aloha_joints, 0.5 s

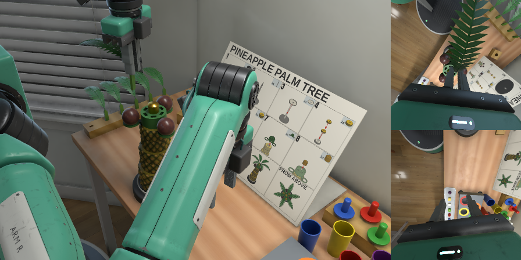R joints 113 102 -88 125 -79 113 -75, 328 -522 241, 0 0 -100, 98 18 0, 51. L joints 136 -9 -97 88 136 -79 23, 365 -203 342, 0 0 -100, 92 39 0, 10. Torso joints 566. Camera -1 -835 727, 52 60 -61, 76 -65 0
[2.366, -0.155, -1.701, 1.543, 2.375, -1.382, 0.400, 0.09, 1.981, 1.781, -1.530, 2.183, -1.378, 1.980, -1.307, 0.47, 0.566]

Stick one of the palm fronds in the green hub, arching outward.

[2.344, -0.256, -1.709, 1.430, 2.371, -1.390, 0.426, 0.00, 1.981, 1.780, -1.530, 2.184, -1.378, 1.979, -1.305, 0.47, 0.566]
